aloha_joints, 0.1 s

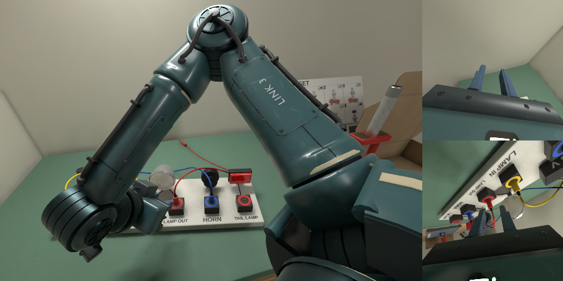R joints 122 13 -124 124 88 -96 -7, 384 -170 107, 36 -62 -70, 92 36 15, 31. L joints 144 16 -122 117 76 -91 -58, 484 139 298, 76 48 -43, 53 -85 0, 31. Torso joints 262. Base. Head -43 32. Camera 95 -61 452, 62 -58 -53, -68 -73 0
[2.515, 0.272, -2.135, 2.044, 1.327, -1.584, -1.009, 0.29, 2.125, 0.231, -2.172, 2.166, 1.542, -1.676, -0.120, 0.29, 0.262, 0.000, 0.000, 0.000, -0.749, 0.558]

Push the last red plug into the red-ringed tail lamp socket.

[2.515, 0.271, -2.134, 2.043, 1.328, -1.585, -1.009, 0.29, 2.178, 0.438, -2.089, 2.259, 1.500, -1.546, -0.115, 0.29, 0.262, 0.000, 0.000, 0.000, -0.749, 0.558]
